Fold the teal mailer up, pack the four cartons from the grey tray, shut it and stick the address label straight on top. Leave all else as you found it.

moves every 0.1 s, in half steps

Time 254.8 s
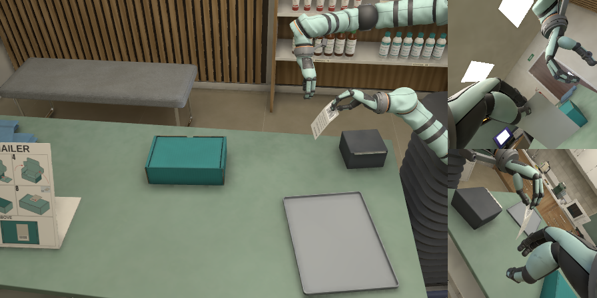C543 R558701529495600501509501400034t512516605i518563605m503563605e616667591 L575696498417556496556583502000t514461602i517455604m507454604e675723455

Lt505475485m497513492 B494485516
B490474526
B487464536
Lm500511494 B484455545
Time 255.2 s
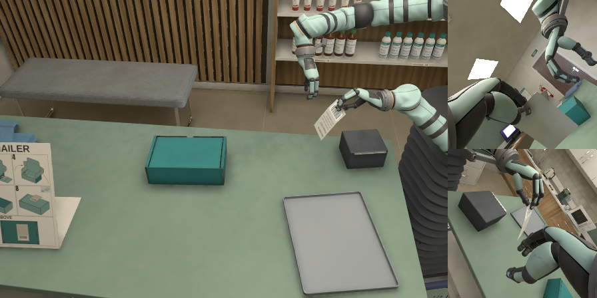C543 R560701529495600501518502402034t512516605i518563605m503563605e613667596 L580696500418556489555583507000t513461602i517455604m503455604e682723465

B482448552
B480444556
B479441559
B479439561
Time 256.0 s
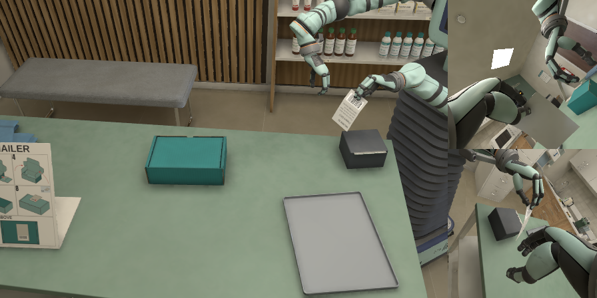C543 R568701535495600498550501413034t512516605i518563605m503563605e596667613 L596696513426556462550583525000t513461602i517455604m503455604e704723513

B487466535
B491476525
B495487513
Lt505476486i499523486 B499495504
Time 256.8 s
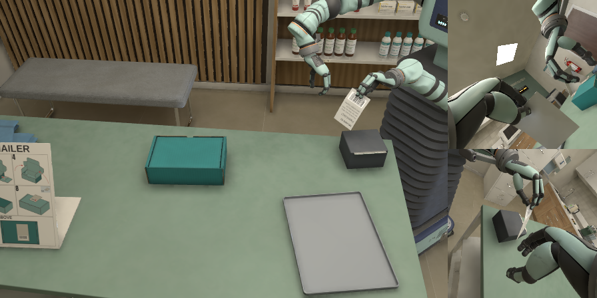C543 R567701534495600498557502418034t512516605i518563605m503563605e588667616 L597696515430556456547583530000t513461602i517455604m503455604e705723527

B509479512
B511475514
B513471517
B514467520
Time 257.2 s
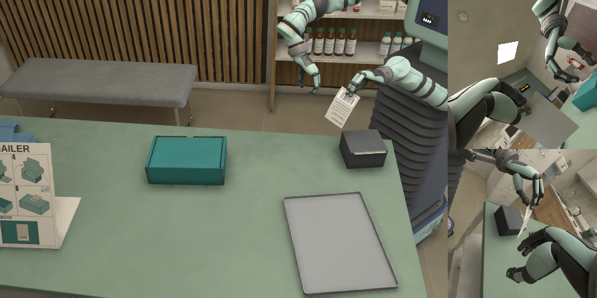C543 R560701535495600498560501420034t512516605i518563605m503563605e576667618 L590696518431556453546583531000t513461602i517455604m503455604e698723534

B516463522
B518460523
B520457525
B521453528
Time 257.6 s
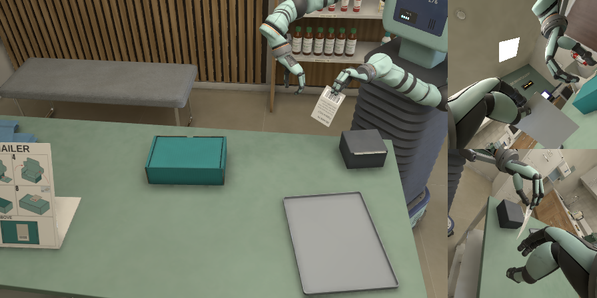C543 R546701536495600498566501425034t512516605i518563605m503563605e558667619 L577696521436556448544583535000t513461602i517455604m503455604e685723544

Lt504476486i498524485 B522450530
B524448531
B525445532
B526442534
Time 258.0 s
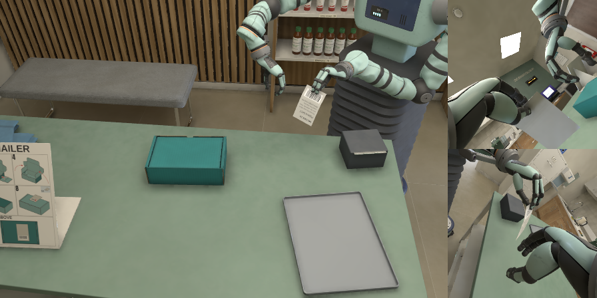C543 R529701535495600497573501432034t512516605i518563605m503563605e533667619 L562696523441556442540583539000t513461602i518455604m503455604e667723557

B527440535
B529439536
B529437537
B530435538
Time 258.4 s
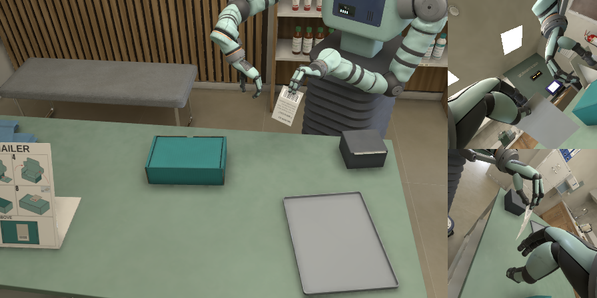C543 R512701533496600497580501439034t512516605i518563605m503563605e505667616 L546696524447556436536583543000t513461602i518455604m503455604e645723569

B530435539
Lt504477487m502511493 B530435540
B531433540
B531433539
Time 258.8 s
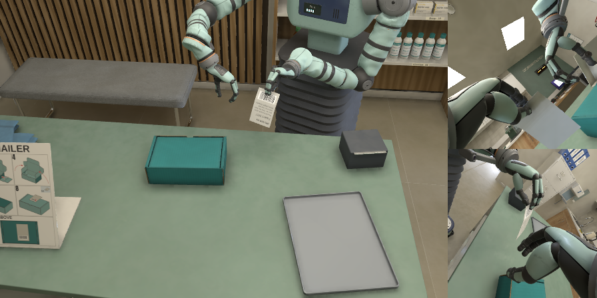C543 R489701526496600496587501451034t512516605i518563605m503563605e475667609 L524696522456556430530583547000t514462602i518456604m508455604e619723579

Lm497513492 B531433539
B531433540
B531434539
Lm501511493 B530435538
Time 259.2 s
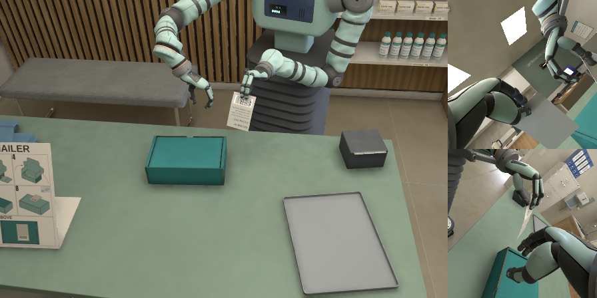C543 R469701518497600496592501462034t512516605i518563605m503563605e445667599 L505696518465556425524583551000t513462602i518456604m502455604e592723587

B529437538
B529438537
Lm503509494 B528439536
B527441535
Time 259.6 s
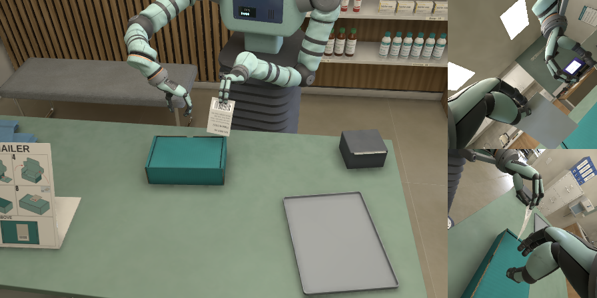C543 R453701508497600495596501473034t512516605i518563605m503563605e419667586 L488696513474556421518583553000t513462603i518456604m503455604e567723590

B526443534
Lm501511493 B525446532
B524449530
B522451529
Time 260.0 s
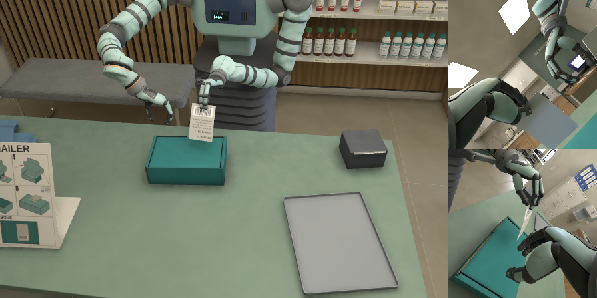C543 R440701499498600495598501481034t512516605i518563605m503563605e397667572 L475696507481556419514583554000t514462603i518456604m504455604e544723591

B520454527
B519458525
B518461523
B516465521
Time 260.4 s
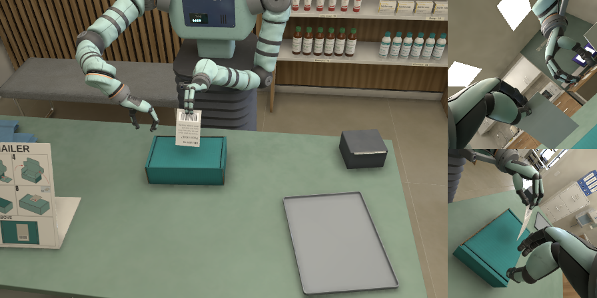C543 R429701490498600495599501490034t512516605i518563605m503563605e381667559 L463696500488556418509583555000t514462603i518456604m504455604e526723590

B514469519
B512472516
B510476513
B508481511
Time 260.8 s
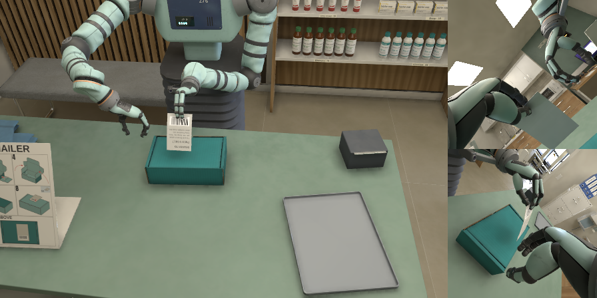C543 R424701484498600495600501494034t512516605i518563605m503563605e371667550 L457696496491556418506583556000t514462603i518456604m504455604e514723589

B506485509
B505489507
B503493504
hold
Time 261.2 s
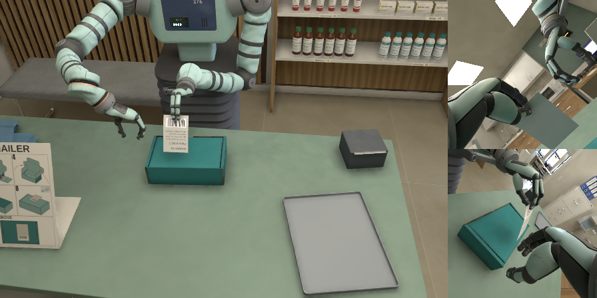C543 R421701482499600495600501496034t512516605i518563605m503563605e368667547 L454696494493556417505583556000t514462603i518456604m504455604e510723588

hold
hold
hold
hold
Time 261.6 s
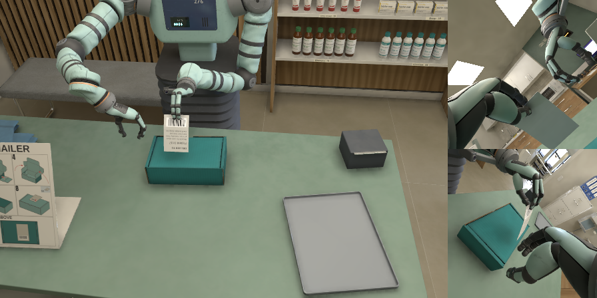C543 R421701482498600495600501496034t512516605i518563605m503563605e367667547 L454696494493556417505583556000t514462603i518456604m504455604e509723588

R506500500 L500502500
R528506496500502500500 L503528500494500500500e530502491
R554514491 L507554502489498500500e553504481
R571520489500504500500 L510554505t503477488i498524484e546502485
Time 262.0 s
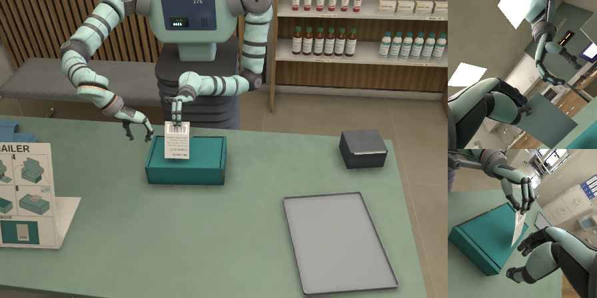C543 R429704480499600495600501495034t512516605i518563605m503563605e372668545 L455704494494552415505585552000t514462603i518456604m504455604e515723586

R577522486499504501500 L507544510500500500500e526502498
R576520485499504501500 L503536519504500499500
R573522487500504500500 L502532526507500499500
R570524490499504499500 L502532526
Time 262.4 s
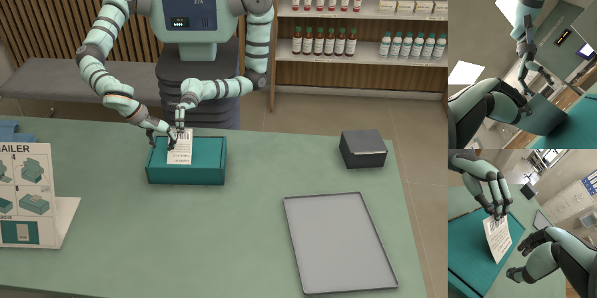C543 R445710476498600496600502492034t512516605i518563605m503563605e385669540 L455713498494555416505584554000t513462603i517456604m504455603e519724589

R565526491497504500500 L500534524503500500500
R546532506497504500500 L502536520
R526538519497502497500 L504534516
R510538526 L500520511
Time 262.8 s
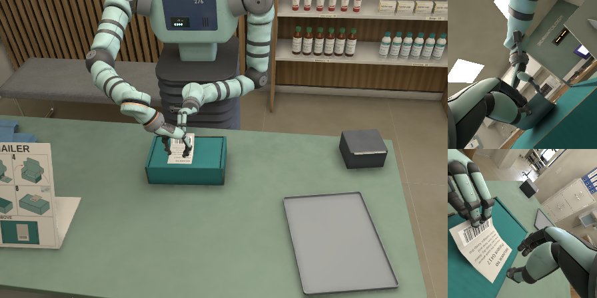C543 R454718478499600495600501490034t512516605i518563605m503563605e391673540 L456721502494555417505583555000t513462603i517456604m504455603e520725593

R502534526500500497500
R499532517
R501530507
R501524504
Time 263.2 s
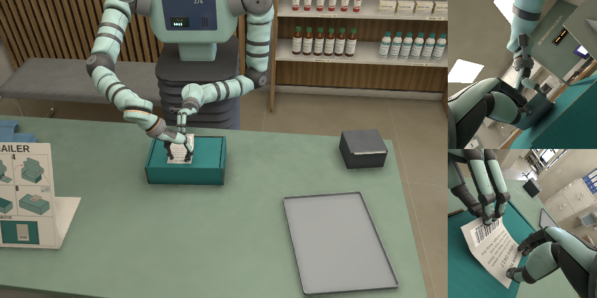C543 R454725481500600495600500490034t512516605i518563605m503563605e390679543 L455721502494555417505583555000t513463603i517456604m504455603e520725594

R500516503
R499514501
R499516501
R499516501t501500500 Lt504475486
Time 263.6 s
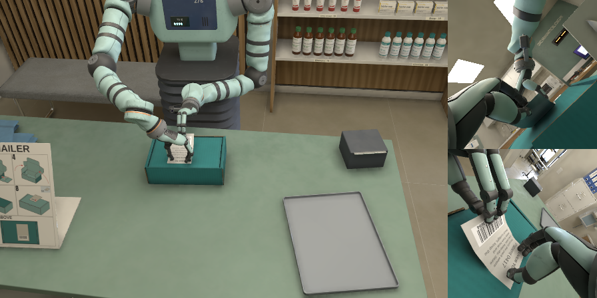C543 R454726481499600495599500490034t512516605i517563605m503562605e391679543 L455721502494555417505583555000t513463603i517456604m504456603e520725594

Ri500500501 L501498499
hold
hold
Rt502501500i501500501m500501500
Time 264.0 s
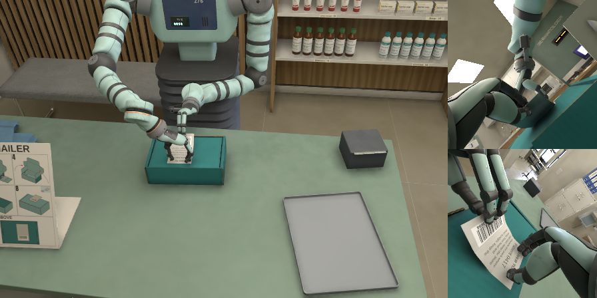C543 R454726481500600495599499490034t512515604i517562605m503562605e391679543 L456721502494555417505583555000t513463603i517456604m504456603e520725594

R497518500500500500500
L502498496
hold
Rt502502500
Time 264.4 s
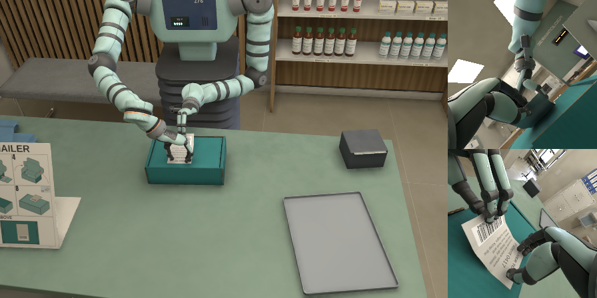C543 R454726481501600495599499490035t512515604i518562606m503563605e391679543 L456721502494555417505583555000t513463603i517456604m504456603e520725593

hold
Ri500501500
Lt502481491i499518490m500508496
Lt501493497i500507497m500503498
Lt500501500i500499500m500499500
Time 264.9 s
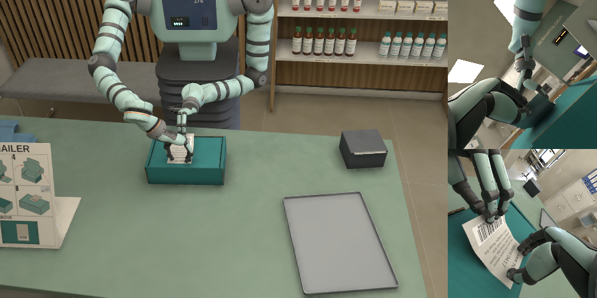C543 R454726481501600495599499490035t512516604i518563605m503563605e391679543 L456721502494555417505583555000t513463603i518456604m504455603e520725593

Rt503502501 Lt500501500i500499500m500499500
Ri501500500 Lt500502500i499498500m500498500
Lt500502500i500498500m500498500
Lt500508500i500494500m500494500
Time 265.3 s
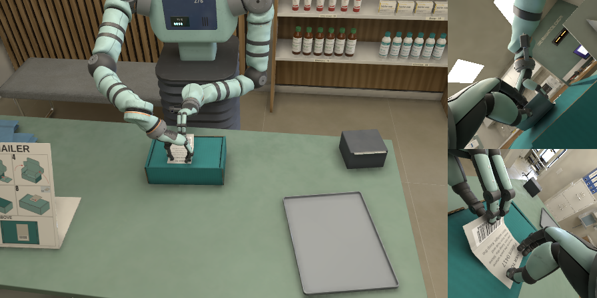C543 R454726481500600495599500490034t513516605i518563605m503563605e391679543 L456721502494555417505583555000t514466603i517453604m504453603e520725593

Lt499511501i500493501m500494501
Lt499512501m500495501
Lt499510501m500497502
L501498501t498508500i500498500m500498501
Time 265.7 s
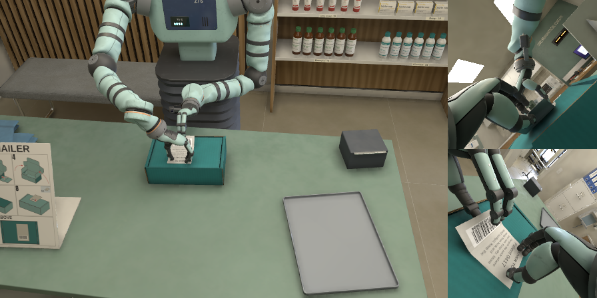C543 R454726481500600495599500490034t513516605i518563605m503563605e391679543 L456721502494555417505583555019t514478604i517447605m504447605e520725593

L502500517t498505500
Ri500499500 L504500534
L504500543t499498500
Ri499499500 L507496540t501495500
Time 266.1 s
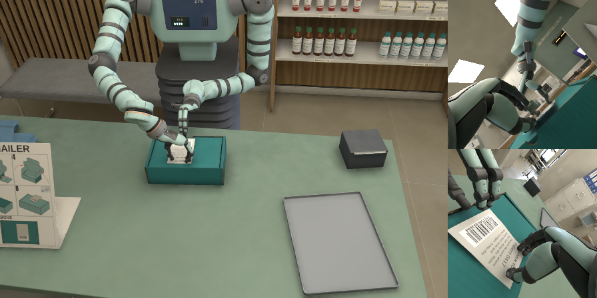C543 R454726481499600495599500490034t513516605i518563605m503563605e391679543 L456721510494555417505583555022t512480604i517446605m504446605e522726598

Rt502502500 L526490525e529502520
L551482508e546500512
L572476493504502499500e562496508
Ri500499501 L590472482511508498500e581488499
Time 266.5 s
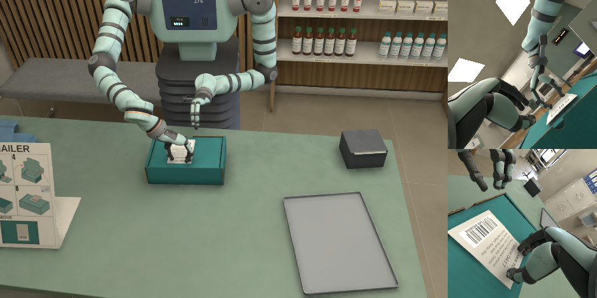C543 R454726481500600495600500490034t512516604i518563605m503563605e391679543 L469717511493558419507582557018t513476604i517445605m504446605e531726602

Rm500499500 L599474474523522492500e611476476
R499516501t503502500 L602478472534532487500e642452445
R499506501 L599478471537538485500e660416423
R498496504 L596480471540540485500e665374416
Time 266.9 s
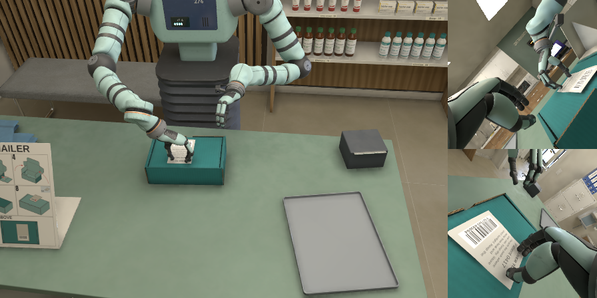C543 R455726481500600495600499490033t514517605i517562606m503562605e391679543 L491714506482577439531564571018t513476604i517445605m504446605e561714591

R501494521 L595482473540540485500e658332420
R501496540t499500500 L592480475540538485500
R499506534t498499500i500500499m500501500 L583480481537532487500
R495514515 L569480483532524490500
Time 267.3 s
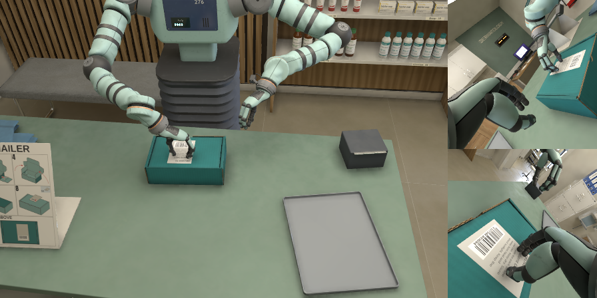C543 R455726486500600494599499490032t514517605i517562606m503562605e386681545 L508711502478591465554541573018t513476604i517445605m504446605e589675577

R494504505i501501499 L541488489517512495500
R496494504t500498500i501501500 L516496494
R499492520 L502500496503500500500
R500496538
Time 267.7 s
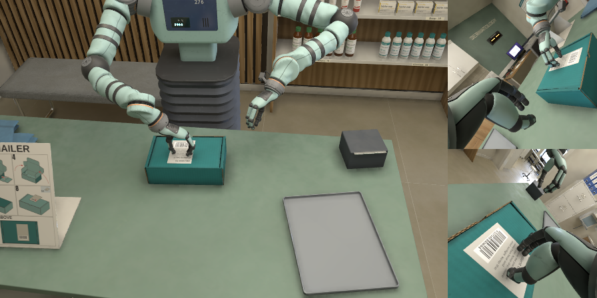C543 R455726489500600495599500490034t512516604i518563605m503563605e384682546 L513710500478594473559534573018t513476604i517445605m504446605e592662575

R500508533
R499514514
R498502504
R498492504
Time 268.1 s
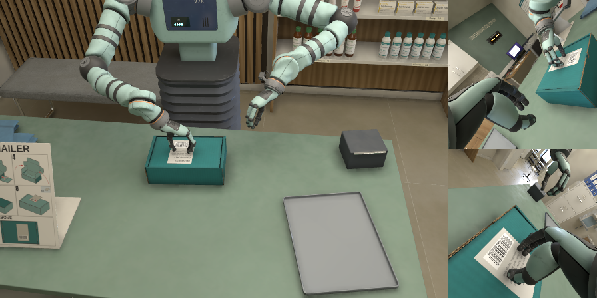C543 R455726492500600495599500490035t512516604i518563605m503563605e382683547 L513710500478594473559534573018t513476604i517445605m504446605e592662575

R501490521t502501500
R500496538t501500500
R499508531
R498514513
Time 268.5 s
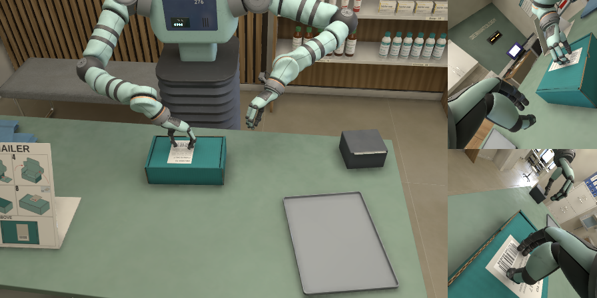C543 R456726497500600494599499490034t512516604i518563605m503563605e379684549 L513710500478594473559534573018t513476604i517445605m504446605e592662575

R498500504
R500492506
R501490521
R500494538
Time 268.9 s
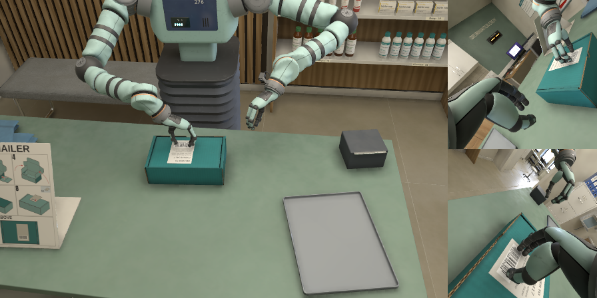C543 R456726499500600495599500490035t513516604i518563605m503563605e377684549 L513710500478594474559534573018t513476604i517445605m504446605e592662575

R499506531
R498514513
R500500503
R496490501501500501500
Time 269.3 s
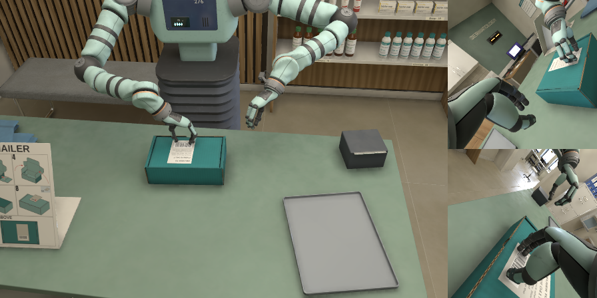C543 R456726503500600495599499490035t513516604i518563605m503563605e376685551 L513710500479594473559534573018t513476604i517445605m504446605e592662575

R476488500501500507500
R459494503501500513500
R470504503
R489510502500500503500
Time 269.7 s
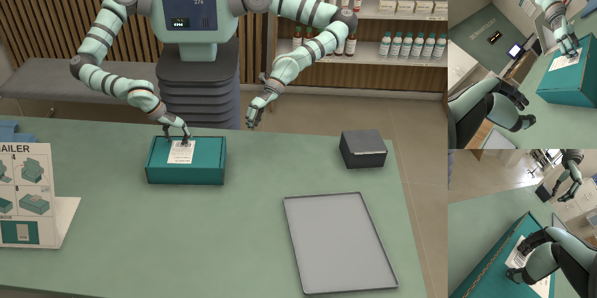C543 R450726503494600495599505490035t513516604i518563605m503563605e373683551 L513710500478594473559534573018t513476604i517445605m504446605e592662575

R497500503
R496492498
R497490479
R497494465
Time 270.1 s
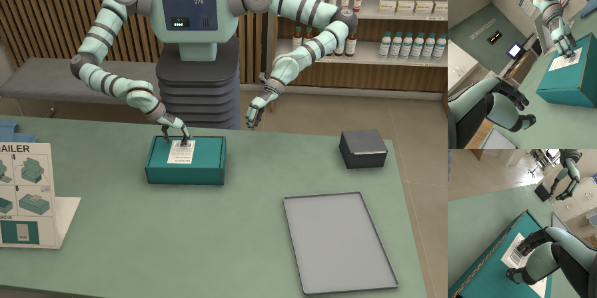C543 R450725500494600496599506490035t513516604i518563605m503563605e374682550 L513710500478594473559534573018t513476604i517445605m504446605e592663575

R497506476
R499512493
R499502501
R496492498
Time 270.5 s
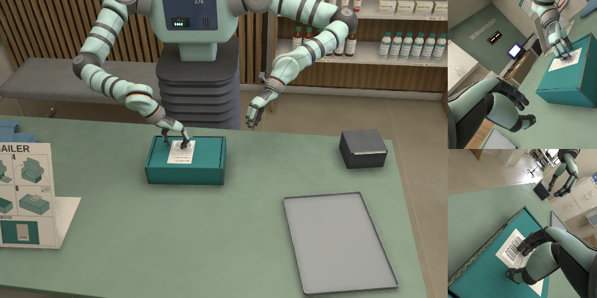C543 R450726498494600495599506490034t513516604i518562605m503563605e376682549 L513710500478594473559534573018t513476604i517445605m504446605e592662575

R495492480
R496496466
R497506476
R499510493
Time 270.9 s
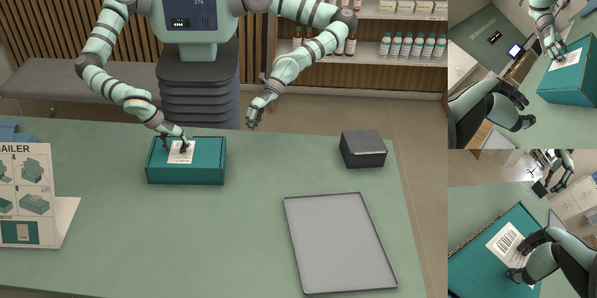C543 R450726492494600496599505490034t513516604i519562605m503563605e379681547 L513710500478594473559534573018t513476604i517445605m504446605e592662575

R496502501
R496494498i499501501
R495492480
R496496466
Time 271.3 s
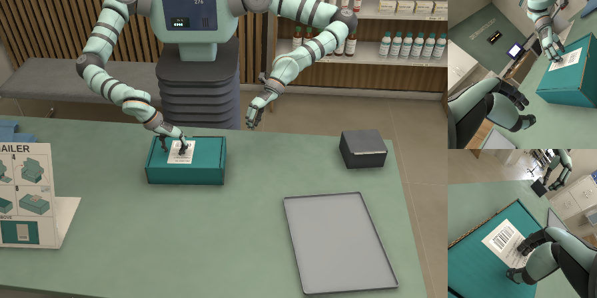C543 R449725489494600496599506490034t513516604i518563606m503563605e380680546 L513710500479594473559534573018t513476604i517445605m504446605e592663575

R498506477
R499514493
hold
R494514500i500503500
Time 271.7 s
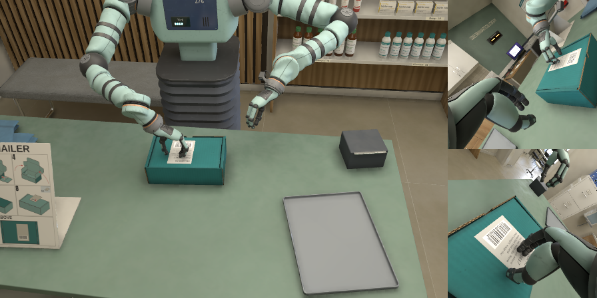C543 R450726487495600495599505490033t513516604i518560605m503563605e383680545 L513710501478594473559534573018t513476604i517445605m504446605e592663575

hold
Ri500504501
Ri500505501m500500501
R493512501
Ri499506501 L496496501
hold
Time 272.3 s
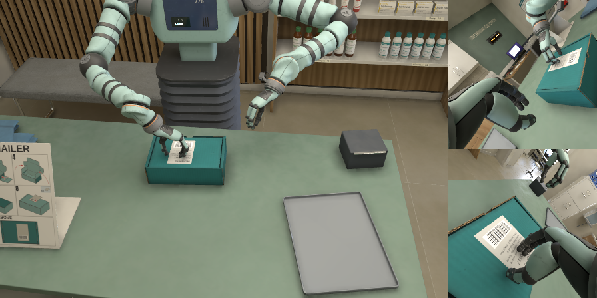C543 R450726487495600495599504490033t513516604i518560604m504563605e383680545 L513710500478594473559534573018t513476604i517445605m504446605e592663574

Ri499507502 L496496501
hold
Ri499508502
L497498500
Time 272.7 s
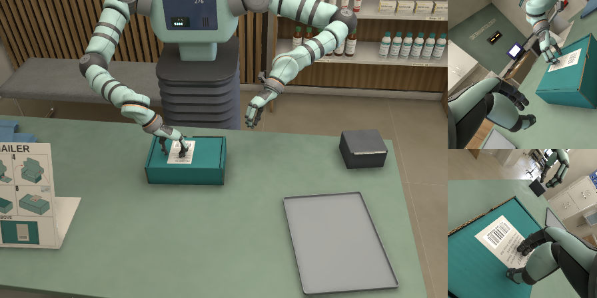C543 R449726487495600495599504490034t513516604i518561605m504563605e383680545 L513710501479594473559534573018t513476604i517445605m504446605e592663574

R494508500
R494500500i499508501m499500501
R496496487
R498496469i500506500m500500499
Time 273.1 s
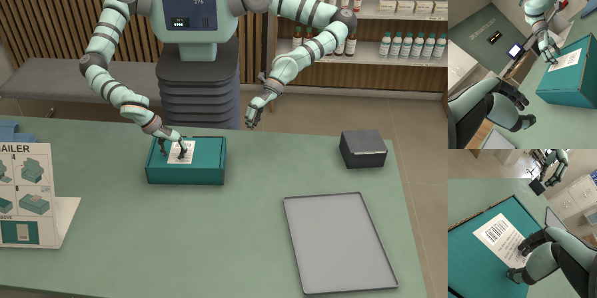C543 R449725484494600496599505490037t513516604i517567606m503563606e384679544 L513710500479594473559534573018t513476604i517445605m504446605e592663574

R498502469
R496512487i500501500
Ri499500500
R496502501i499499500
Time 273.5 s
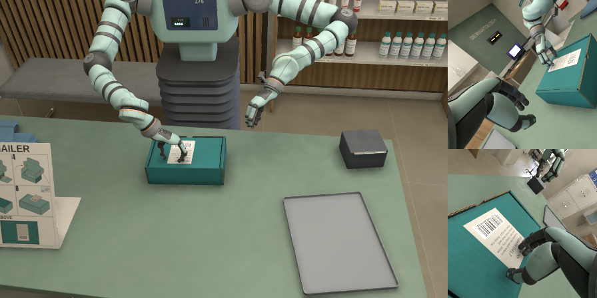C543 R449725481495600496599505490037t513516604i517568606m503563605e387678543 L513710501478594473559534573018t513476604i517445605m504446605e592663575

R494482500i500498500
R494452500i500496500
R477436513499508499500i500496500
R446440536499520496500
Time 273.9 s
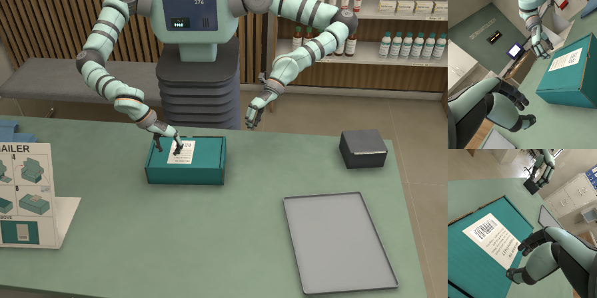C543 R445716482495600495599505485035t513516604i517564606m503563605e382675543 L513710500478594474559534573018t513476604i517445605m504446605e592663575

R419452550498528491500
R403464557496534490500
R396470558498536489500
R397474557498536489500
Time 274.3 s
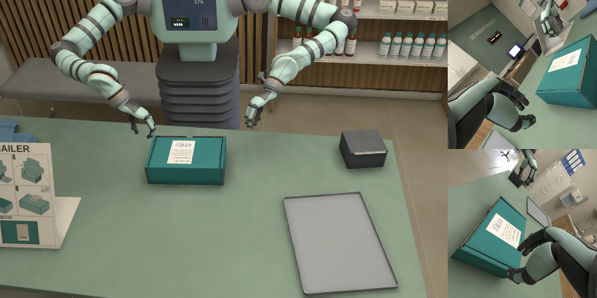C543 R424708494500600492592496460035t513516604i517563606m503563605e357674557 L512710500478594473559534573018t513476604i517445605m504446605e592663575

R407476553499532490500
R423480546500528492500
R448486532500520494500
R477492516
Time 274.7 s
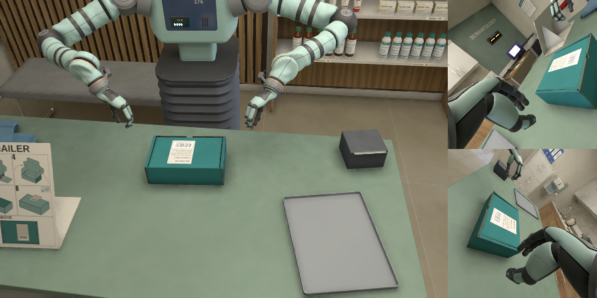C543 R410705502504599490583491445035t513516604i517563606m503563605e342671573 L512710500479594473559534573018t513476604i517445605m504446605e592663575

hold
hold
hold
hold
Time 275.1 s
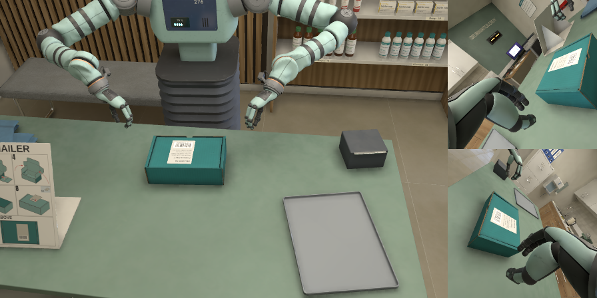C543 R410705502504599491583491445035t513516604i517563606m503563605e342670573 L513710500479594473559534573018t513476604i517445605m504446605e592663575

R498498504
L500496506
hold
L501498504
